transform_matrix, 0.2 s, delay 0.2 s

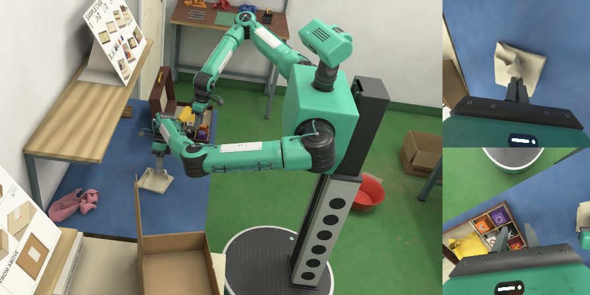R 483 -235 912, 0 5 -100, 25 97 5, 37. L 617 14 818, 0 52 -86, -18 -84 -51, 3. Base. Camera 417 1350 2007, -3 -79 -61, -99 -6 13
right matrix: -0.968 0.251 0.000 0.483 0.251 0.966 0.055 -0.235 0.013 0.053 -0.999 0.912; gripper: 0.037
left matrix: 0.984 -0.180 -0.002 0.617 -0.153 -0.842 0.517 0.014 -0.095 -0.509 -0.856 0.818; gripper: 0.003
base: 0.000 0.000 0.000

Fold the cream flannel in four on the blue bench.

right matrix: -0.968 0.251 0.000 0.483 0.251 0.966 0.054 -0.234 0.013 0.052 -0.999 0.912
left matrix: 0.982 -0.189 0.000 0.617 -0.159 -0.827 0.539 0.006 -0.102 -0.529 -0.842 0.807; gripper: 0.004
